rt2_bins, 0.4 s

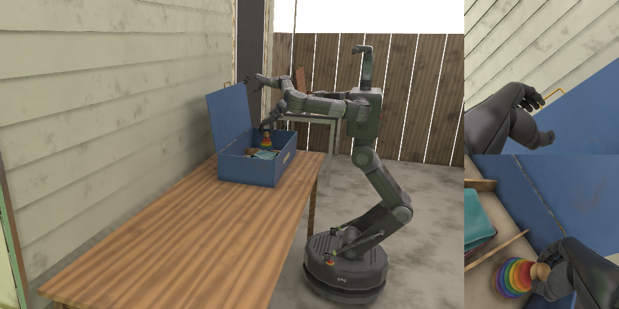R 600 -155 925, 3 -15 -99, 95 31 -2, 31, tips 14 24 124, 20 70 126, 4 70 125, -12 64 122, -27 66 109. L 656 74 1273, 79 0 -62, -62 0 -79, 50, tips 15 -14 125, 21 -79 125, 4 -79 125, -13 -80 121, -27 -82 109. Base. Camera -21 2176 1572, 33 -89 -31, -94 -35 1

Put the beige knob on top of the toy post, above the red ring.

0 128 128 124 128 128 128 214 128 128 128 128 128 128 128 128 128 128 128 128 128 128 128 128 128 128 128 128 128 122 128 128 128 128 128 128 128 128 128 128 128 128 128 128 128 128 128 128
